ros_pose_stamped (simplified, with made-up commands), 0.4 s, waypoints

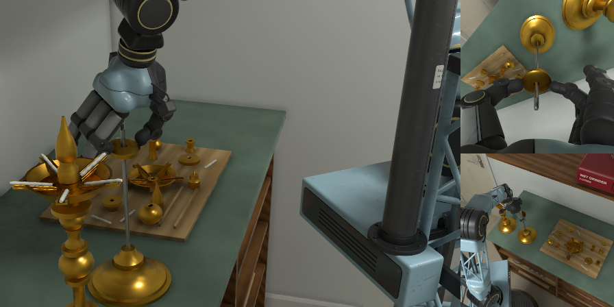R 292 529 293, 27 8 -96, -28 96 1, 46, tips 0 -37 160, 30 96 176, 0 33 161, -30 95 176. Base. Camera -689 796 756, 81 -39 -43, -42 -91 3
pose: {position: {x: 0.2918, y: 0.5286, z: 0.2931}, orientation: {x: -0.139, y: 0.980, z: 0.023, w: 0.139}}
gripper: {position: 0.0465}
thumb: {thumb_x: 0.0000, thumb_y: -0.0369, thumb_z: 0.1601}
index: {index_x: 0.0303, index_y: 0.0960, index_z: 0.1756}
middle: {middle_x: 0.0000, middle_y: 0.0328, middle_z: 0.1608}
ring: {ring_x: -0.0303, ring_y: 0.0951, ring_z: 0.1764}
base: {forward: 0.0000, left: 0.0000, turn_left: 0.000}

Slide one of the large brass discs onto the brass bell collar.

pose: {position: {x: 0.2913, y: 0.5283, z: 0.1460}, orientation: {x: -0.138, y: 0.956, z: 0.038, w: 0.256}}
gripper: {position: 0.0321}
thumb: {thumb_x: 0.0000, thumb_y: -0.0208, thumb_z: 0.1522}
index: {index_x: 0.0303, index_y: 0.0956, index_z: 0.1758}
middle: {middle_x: 0.0000, middle_y: 0.0089, middle_z: 0.1491}
ring: {ring_x: -0.0303, ring_y: 0.0954, ring_z: 0.1763}
